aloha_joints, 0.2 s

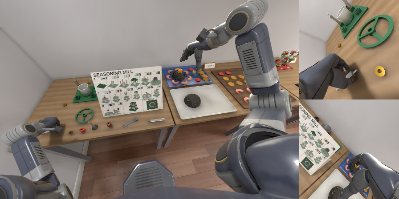R joints 55 83 -45 96 73 -100 15, 503 -278 341, 0 0 -100, 97 25 0, 96, tips 15 -12 123, 21 106 124, 4 106 125, -13 107 122, -28 104 102. L joints 81 26 -46 90 26 -69 -34, 439 516 18, -2 25 -97, -100 -5 1, 4, tips 15 -33 125, 16 -62 126, 6 -43 74, -10 -40 66, -22 -39 60. Torso joints 628. Base. Camera 107 -13 622, 61 -10 -79, -17 -99 0
[1.409, 0.456, -0.798, 1.571, 0.461, -1.210, -0.595, 0.05, 0.015, -0.033, 0.125, 0.016, -0.062, 0.126, 0.006, -0.043, 0.074, -0.010, -0.040, 0.066, -0.022, -0.039, 0.060, 0.967, 1.444, -0.792, 1.681, 1.270, -1.742, 0.270, 1.00, 0.015, -0.012, 0.123, 0.021, 0.106, 0.124, 0.004, 0.106, 0.125, -0.013, 0.107, 0.122, -0.028, 0.104, 0.102, 0.628, 0.000, 0.000, 0.000]

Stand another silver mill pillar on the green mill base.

[1.409, 0.456, -0.798, 1.571, 0.461, -1.210, -0.595, 0.01, 0.015, -0.037, 0.123, 0.016, -0.058, 0.124, 0.006, -0.043, 0.072, -0.010, -0.040, 0.064, -0.021, -0.039, 0.058, 0.967, 1.444, -0.792, 1.681, 1.270, -1.742, 0.270, 1.00, 0.015, -0.012, 0.123, 0.021, 0.106, 0.124, 0.004, 0.106, 0.125, -0.013, 0.107, 0.122, -0.028, 0.104, 0.102, 0.628, 0.000, 0.000, 0.000]
